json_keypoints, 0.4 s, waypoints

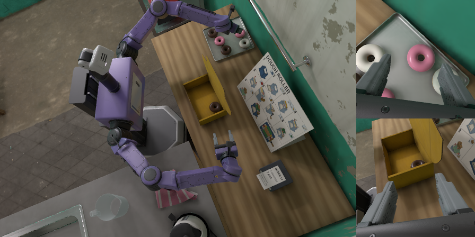R 574 -241 208, -15 87 -47, 99 17 0, 60. L 667 430 104, 35 46 -82, 79 -62 -1, 74. Base. Camera 588 -538 1410, -18 30 -94, 98 2 -18
{"right": {"points": [591.7, -344.9, 264.6, 534.3, -247.5, 207.7, 613.6, -234.0, 207.8]}, "left": {"points": [624.6, 375.0, 202.4, 703.6, 400.8, 103.9, 629.5, 458.6, 104.5]}, "base": [0.0, 0.0, 0.000]}

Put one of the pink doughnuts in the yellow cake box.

{"right": {"points": [592.0, -345.2, 264.3, 534.4, -247.7, 207.6, 613.7, -234.1, 207.6]}, "left": {"points": [661.8, 391.3, 186.6, 741.2, 420.6, 89.4, 665.2, 475.9, 89.4]}, "base": [-0.2, 0.0, 0.000]}
